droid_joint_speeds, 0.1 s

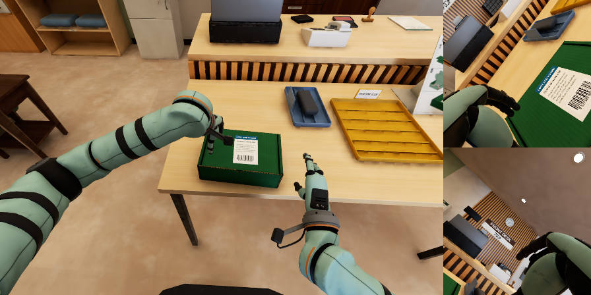R joints 3 36 -41 138 97 73 -121, 419 -174 950, 85 -1 -52, 52 -13 85, 45, tips 13 0 105, 13 78 106, 5 36 62. L joints 62 33 -47 106 68 -106 88, 525 43 933, 1 0 -100, -97 23 -1, 65, tips 12 -1 105, 18 -78 105, 3 -78 105. Torso joints 239. Base. Head 3 43. Camera 142 4 1360, 64 4 -77, 5 -100 -1

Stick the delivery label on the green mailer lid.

[0.00, -0.01, 0.00, 0.00, 0.00, 0.00, -0.01, 0.44, 0.000, 0.000, 0.000, 0.000, 0.000, 0.000, 0.000, 0.000, 0.000, -0.24, 0.66, 0.34, 0.44, 0.35, 0.10, -0.25, 0.18, 0.000, 0.000, 0.000, 0.000, 0.000, 0.000, 0.000, 0.000, 0.000, 0.000, 0.000, 0.000, 0.00, 0.00, 0.00]
